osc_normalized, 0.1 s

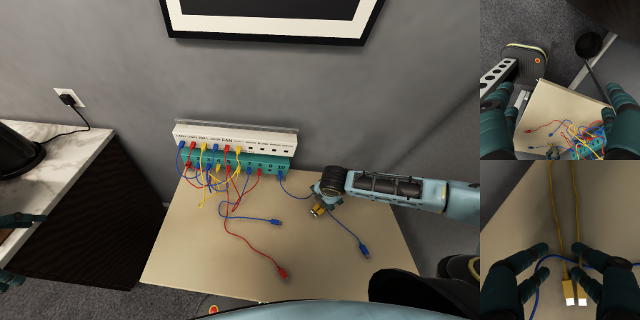R 400 -392 819, 21 -34 -92, -93 -36 -8, 28, tips 19 -22 131, 19 22 131, -19 22 131, -19 -22 131. L 303 439 1021, 5 -26 -96, 99 16 1, 112, tips 19 66 131, 19 -66 131, -19 -66 131, -19 66 131. Base. Camera 127 -12 1446, 63 -11 -77, -17 -99 0

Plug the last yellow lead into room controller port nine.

[0.004, 0.002, -0.030, 0.000, 0.000, 0.000, 0.51, 0.000, 0.000, 0.000, 0.000, 0.000, 0.000, 0.000, 0.000, 0.000, 0.000, 0.000, 0.000, 0.000, 0.000, 0.000, 0.000, 0.000, 0.000, -1.00, 0.000, 0.000, 0.000, 0.000, 0.000, 0.000, 0.000, 0.000, 0.000, 0.000, 0.000, 0.000, 0.000, 0.000, 0.000]
